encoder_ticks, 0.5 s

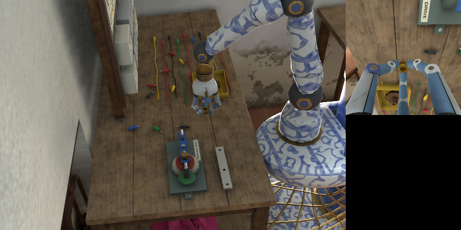R joints 28 6 5 126 -1 48 14, 371 -131 73, 0 0 -100, 80 -60 0, 19, tips 0 -18 146, 14 9 146, -16 9 146. Torso joints 399. Base. Camera 605 931 1037, -8 -74 -67, -98 18 -8
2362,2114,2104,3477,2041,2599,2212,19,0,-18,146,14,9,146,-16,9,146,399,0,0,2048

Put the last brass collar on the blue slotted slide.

2261,2141,2167,3318,2030,2733,2380,4,0,-10,143,5,3,141,-7,4,141,399,0,0,2048
